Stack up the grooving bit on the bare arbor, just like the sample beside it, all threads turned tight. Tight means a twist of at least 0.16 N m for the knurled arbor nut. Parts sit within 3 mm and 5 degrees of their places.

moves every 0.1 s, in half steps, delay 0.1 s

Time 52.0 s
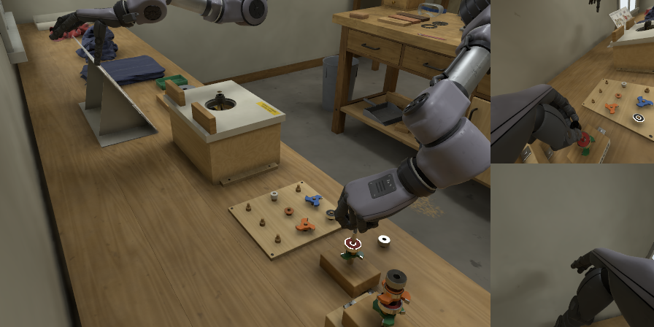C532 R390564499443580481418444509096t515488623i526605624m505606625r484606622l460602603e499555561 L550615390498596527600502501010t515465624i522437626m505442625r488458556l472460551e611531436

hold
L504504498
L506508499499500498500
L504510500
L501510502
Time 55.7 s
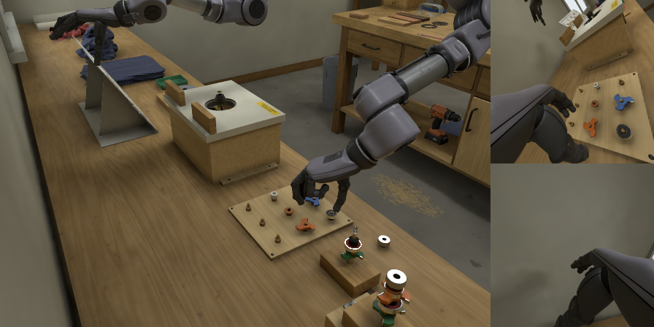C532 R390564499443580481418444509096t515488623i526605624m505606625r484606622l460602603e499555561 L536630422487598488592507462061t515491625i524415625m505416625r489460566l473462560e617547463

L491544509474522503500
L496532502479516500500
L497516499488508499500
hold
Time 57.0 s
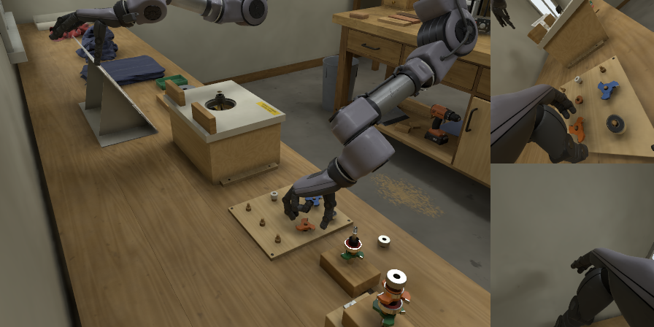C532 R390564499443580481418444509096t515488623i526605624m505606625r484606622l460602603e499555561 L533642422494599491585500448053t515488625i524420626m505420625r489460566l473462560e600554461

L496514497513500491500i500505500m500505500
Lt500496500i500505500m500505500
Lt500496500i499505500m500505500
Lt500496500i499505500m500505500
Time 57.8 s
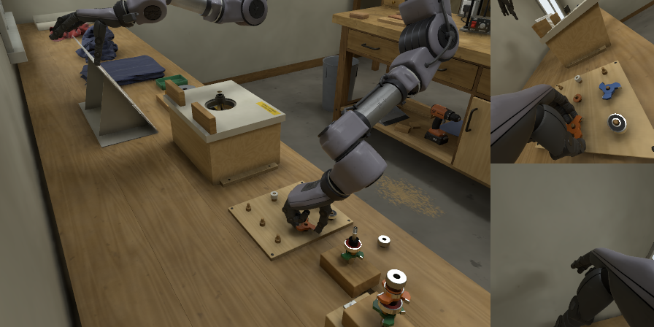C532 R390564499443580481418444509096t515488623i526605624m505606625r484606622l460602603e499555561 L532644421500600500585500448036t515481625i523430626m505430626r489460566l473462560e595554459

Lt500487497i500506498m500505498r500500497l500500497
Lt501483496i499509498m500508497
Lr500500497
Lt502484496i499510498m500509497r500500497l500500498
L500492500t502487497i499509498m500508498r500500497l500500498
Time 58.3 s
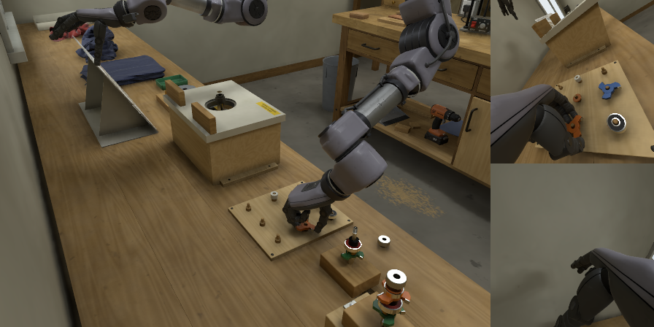C532 R390564499443580481418444509096t515488623i526605624m505606625r484606622l460602603e499555561 L532644421500600500585500448033t515478624i523430626m505431625r489460563l473462557e595554459

L500480500500498500500t501489498i499508498m500507498l500500498
L503466496500484500500m500506498r500499497l500500498
L504454495500468500500t501488498i499507499l500499498
L509442491500454500500r500499497l500499498
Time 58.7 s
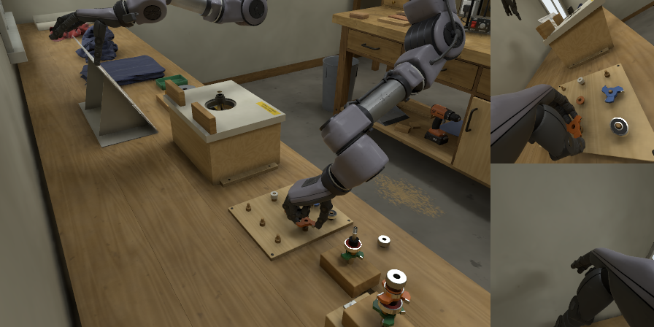C532 R390564499443580481418444509096t515488623i526605624m505606625r484606622l460602603e499555561 L533639421500600500589500455033t515479624i522431625m505432625r489459559l473462554e603552460

L509434484500442500500t502486497r500499498l500499498
L513430474500436500500t502484497i499508498m500507498r500499498l500499498
L520434469501436502500t502483497i499509498r500499499
L524440460501436502500r500499499l500499499
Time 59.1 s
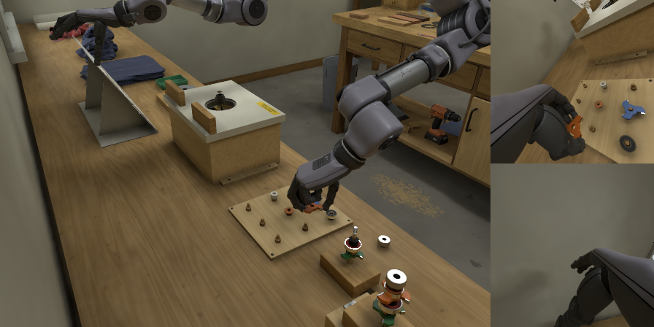C532 R390564499444580481418444509096t515488623i526605624m505606625r484606622l460602603e499555561 L535625417501600500600499496033t515479624i522431626m505432625r488458556l472461552e619545460

L528448451500436500500t502483496l500499499
L531462444498436501500m500508497
L536478440498436501500
L540492435500434500500
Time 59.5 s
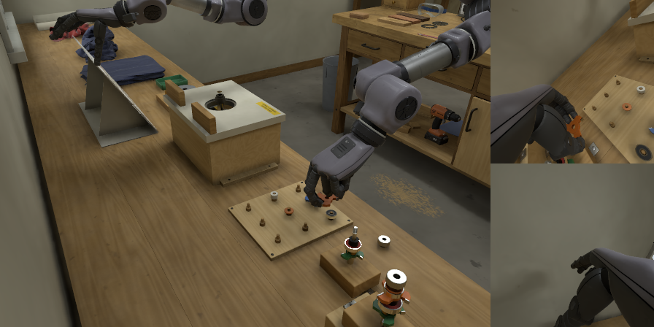C532 R390564499444580481418444509096t515488623i526605624m505606625r484606622l460602603e499555561 L541614406500600500591500542031t515478624i522432626m505432625r488457556l472460551e627538459

L539502433500436500500
L534506441499446498500
L525508454497458499500
L517512473497476499500
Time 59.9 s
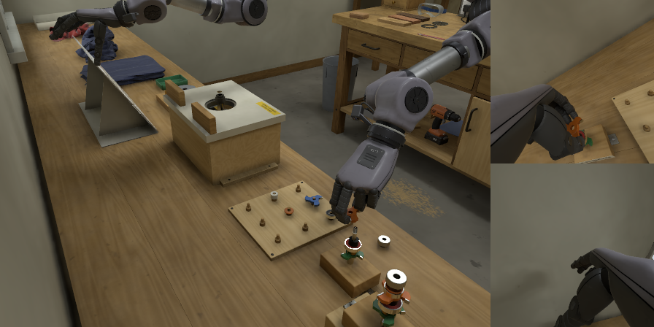C532 R390564499443580481418444509096t515488623i526605624m505606625r484606622l460602603e499555561 L549614393500600501565500576030t516477624i522432626m505432625r488457556l472460551e626539458

L509514488
Lt500488498i500507498m500506498
L499504498t500490498i500505498m500505498
L500502500
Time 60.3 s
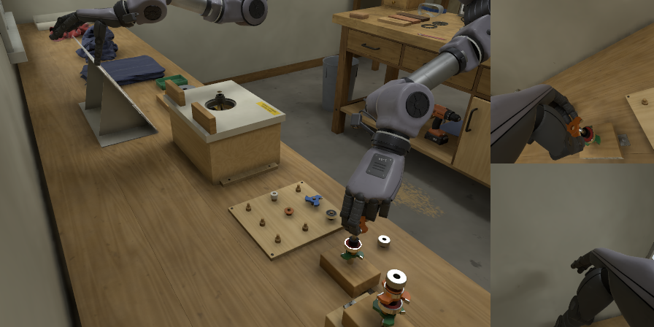C532 R390564499443580481418444509096t515488623i526605624m505606625r484606622l460602603e499555561 L550616391500600500560500580031t515478624i522432625m505432625r488457556l472460551e625540459

Lm500505499
L500500500500496500500
L497504499500486500500
L496508500500474500500
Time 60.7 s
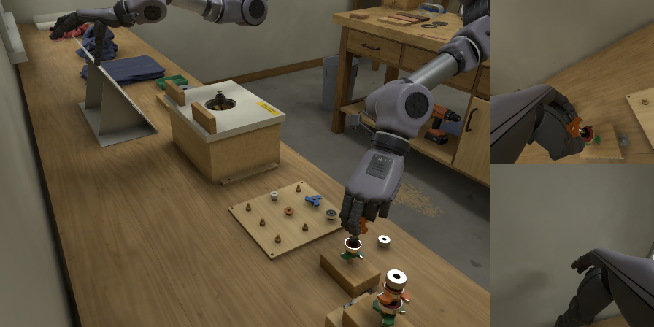C532 R390564499443580481418444509096t515488623i526605624m505606625r484606622l460602603e499555561 L550616391500600500558500582031t515478624i522432625m505432625r488457556l472460551e624542460

L496510502500478500500
L498508501
L500508500
L500510500
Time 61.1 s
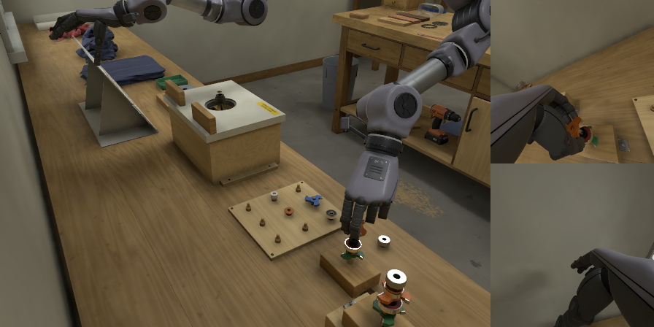C532 R390564499443580481418444509096t515488623i526605624m505606625r484606622l460602603e499555561 L549618391500600500548500588031t515478624i522433625m505432625r488457556l472460551e621545463

L502512499t501487498m500506498
L502512499t501489498
L502510499t501488498
L502510499t501486497i500505499
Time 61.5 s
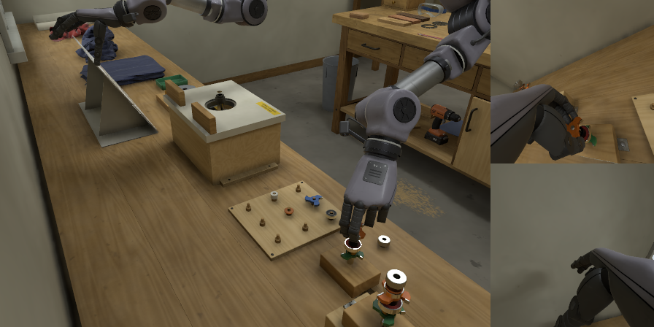C532 R390564499443580481418444509096t515488623i526605624m505606625r484606622l460602603e499555561 L549621391500600500548500588031t516478624i522432625m505432625r488457556l472460551e620546464

L502510499t500489498i500504500m500505498
L502510499t500487497i500505499m500506497
L502510499t500486497i500506499m500507498
L502510499t500484496i500507498
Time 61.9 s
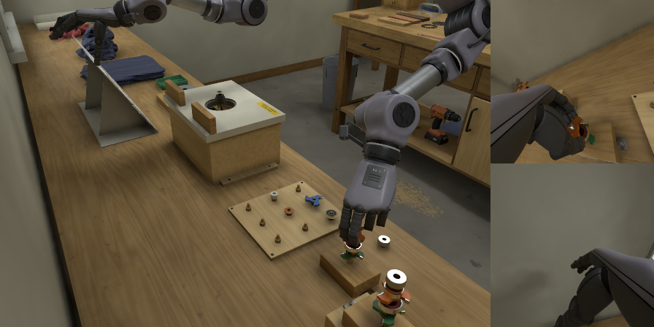C532 R390564499443580481418444509096t515488623i526605624m505606625r484606622l460602603e499555561 L549623391500600500548500588031t516478624i522432625m505432625r488457556l472460551e618547464

L502510499m500507498
L502510499
L502506499
hold
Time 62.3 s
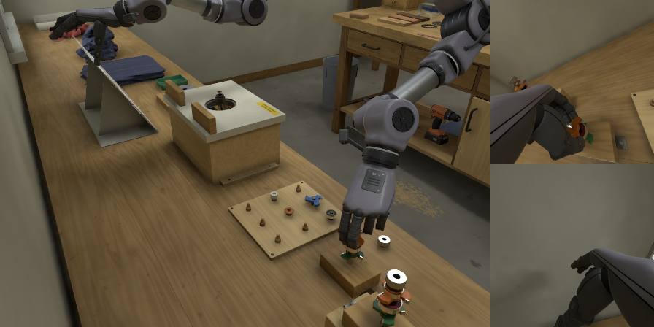C532 R390564499443580481418444509096t515488623i526605624m505606625r484606622l460602603e499555561 L549625391500600500548500588030t516478624i522432625m505432625r488457556l472460551e617548465

hold
Lt500491498i500504499m500505498
L501498497t500498500i500501500m500501500
Lt500501500i500499500m500499500
L502494499
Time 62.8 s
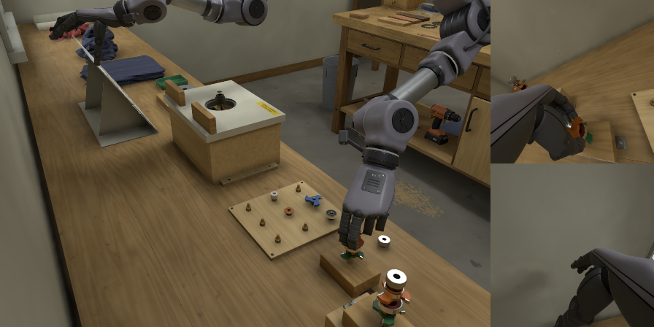C532 R390564499443580481418444509096t515488623i526605624m505606625r484606622l460602603e499555561 L549625391500600500548500588033t516479624i522432625m505432625r488457556l472460551e617548465

L502484499i500499500m500499500
L502472499t500501500i500499500m500499500
L501456502498496501500t500503500i500496500m500496500
L501448511495492503500t499506500i501493500m500492500r500501504l500501503
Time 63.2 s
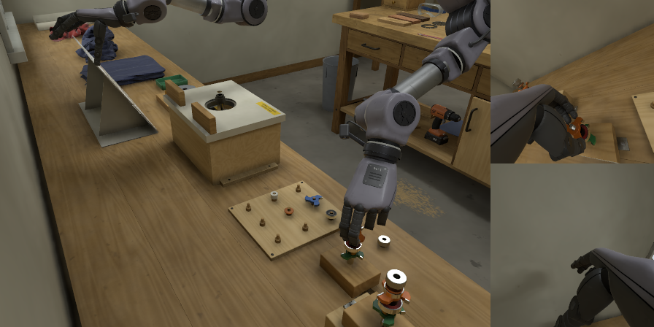C532 R390564499443580481418444509096t515488623i526605624m505606625r484606622l460602603e499555561 L550619391500600499547501588036t516481624i523430625m505429626r488457556l472460551e621545463

L501466543491490505500t499504500r500501505l501503505
L501494577488488507500t500501500m500496500r500501505l501502506
L501518598489486508500t500499500r500501505l500501505
L500532600489486508500r500501505l500500504
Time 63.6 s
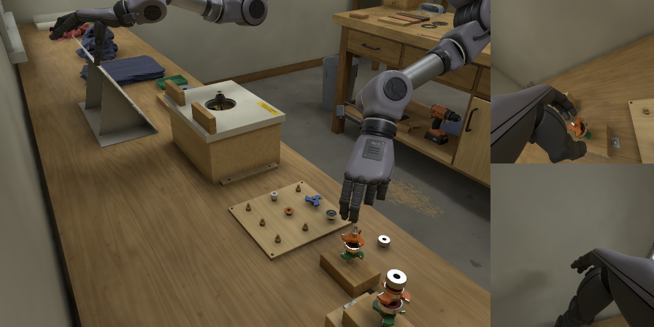C532 R390564499444580481418444509096t515488623i526605624m505606625r484606622l460602603e499555561 L550616404496599491538510592046t515484624i523424625m505423626r488459562l473462557e626547476

L500538600489486508500r500501504
L500540600489486508500
L499544594489486508500
L498548585489486508500r500500501
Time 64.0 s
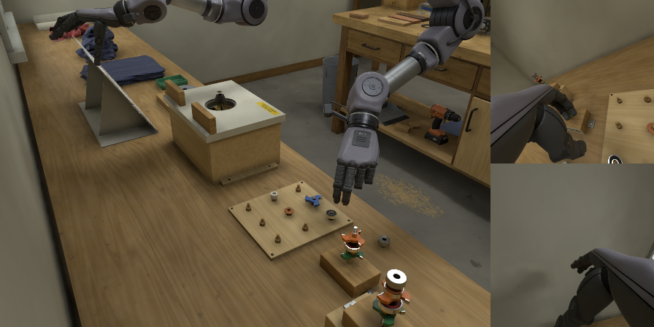C532 R390564499443580481418444509096t515488623i526605624m505606625r484606622l460602603e499555561 L550624425491598481527521594046t515484624i523424625m505423626r489460565l473462559e622552501

L497554558490488510500
L497556529490488510500
L498546508491490509500
L496532502493492508500
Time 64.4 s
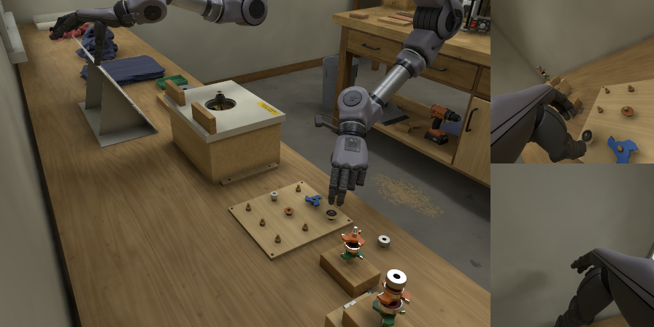C532 R390564499443580481418444509096t515488623i526605624m505606625r484606622l460602603e499555561 L549635433487595472517529594046t515484624i523424625m505423626r489460566l473462559e617554507

L499516498
hold
L499500498
hold
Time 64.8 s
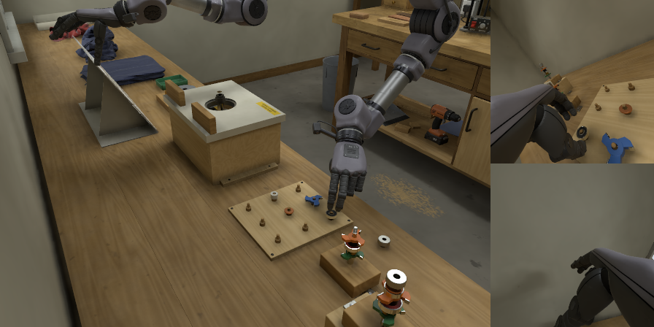C532 R390564499443580481418444509096t515488623i526605624m505606625r484606622l460602603e499555561 L549637433486595471514531594046t515484624i523424625m505423626r489460566l473462559e615554506

L499500498502500499500t500498500i500501500m500502500
L498508492514498492500t500495500i500505500m500506500
L495516487528498485500
L492520486534500484500t500495500i500505500m500506500
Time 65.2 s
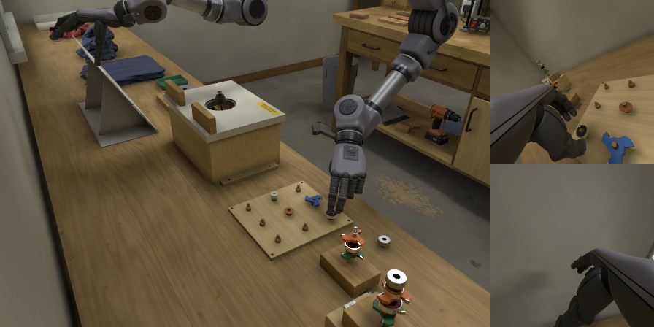C532 R390564499443580481418444509096t515488623i526605624m505606625r484606622l460602603e499555561 L548639432491598481515520597038t515480624i523427625m505427626r489460566l473462559e613556505

L492520489534500484500t500496500i500505500m500506500
L494518494525500487500t500496500i500504500m500506500
L496514497514502492500t500496500i500505500m500506500
Lt500496500i500505500m500506500
